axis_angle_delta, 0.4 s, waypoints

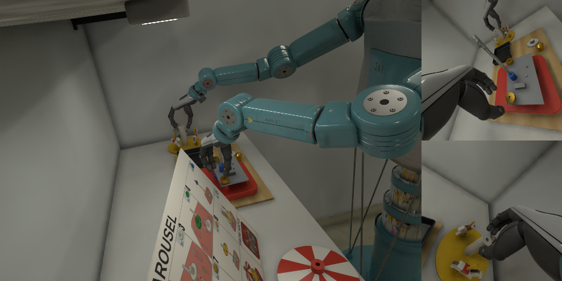R 703 -414 899, 13 -5 -99, 94 -30 14, 38, tips 16 20 125, 24 73 125, 7 74 125. L 595 2 919, 0 0 -100, -64 77 0, 38, tips 15 -20 125, 24 -73 125, 7 -73 125. Base. Camera 624 678 1338, -3 -90 -44, -99 9 -13

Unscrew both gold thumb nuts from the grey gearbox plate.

right position: -2.5 5.2 3.0; rotation: 0.80 0.52 0.30 0.3; gripper: 3.8; thumb: 0.0 0.0 0.0; index: 0.0 0.1 0.0; middle: 0.0 0.1 0.0
left position: 0.0 0.1 0.0; gripper: 3.8; thumb: -0.1 0.0 0.0; index: 0.0 0.0 0.0; middle: 0.0 0.0 0.0
base: 0.0 0.0 0.0
